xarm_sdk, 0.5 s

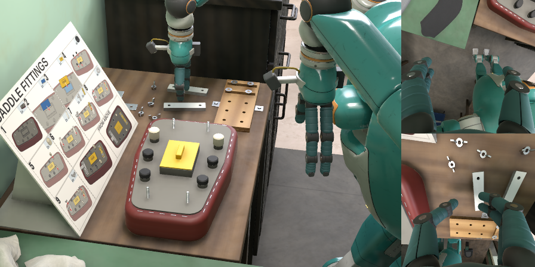R 490 -299 71, 0 -1 -100, -10 -99 1, 37, tips 0 -27 145, 12 27 147, -12 26 146. L 300 250 291, 0 0 -100, 0 -100 0, 126, tips 0 75 145, 12 -74 147, -12 -74 147. Base. Camera 543 1144 912, -6 -83 -56, -100 6 1
right.set_servo_cartesian([490.4, -298.8, 71.4, 179.3, 0.1, -5.9])
right.set_gripper_position(248)
right.move_thumb(0.0, -27.4, 145.2)
right.move_index(11.5, 26.8, 146.5)
right.move_middle(-11.5, 26.4, 146.5)
left.set_servo_cartesian([300.5, 249.5, 291.0, 179.9, -0.1, 0.1])
left.set_gripper_position(850)
left.move_thumb(0.0, 75.1, 145.4)
left.move_index(11.5, -74.1, 146.5)
left.move_middle(-11.5, -74.1, 146.5)
base.move(0.0, 0.0, 0.0)

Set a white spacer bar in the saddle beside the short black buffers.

right.set_servo_cartesian([481.3, -327.7, 47.6, 179.3, 0.0, -3.1])
right.set_gripper_position(252)
right.move_thumb(0.0, -27.4, 144.8)
right.move_index(11.5, 26.1, 146.3)
right.move_middle(-11.5, 25.9, 146.1)
left.set_servo_cartesian([300.7, 249.8, 290.8, 179.9, -0.1, 0.1])
base.move(-0.2, 0.0, 0.0)
